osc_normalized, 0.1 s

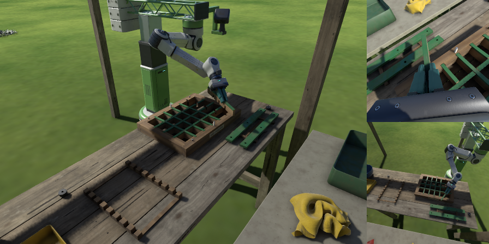R 801 -324 140, 66 -37 -65, -49 -87 0, 11. Base. Camera 1410 -1368 748, -56 64 -53, 76 64 -2

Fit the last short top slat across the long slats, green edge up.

[-0.082, 0.013, -0.001, 0.006, 0.008, 0.116, 0.99, 0.000, 0.000, 0.000]
